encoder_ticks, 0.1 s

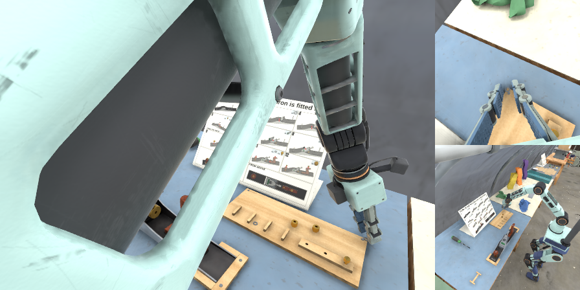R joints -7 48 -10 87 -31 29 -106, 686 -100 40, 34 -36 -87, -74 -67 -1, 22. Torso joints 309. Base. Camera 136 -51 423, 75 53 -41, 59 -81 4
1970,2589,1934,3040,1699,2376,844,22,309,0,0,2048

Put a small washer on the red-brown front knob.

1970,2594,1934,3035,1699,2378,844,22,309,0,0,2048
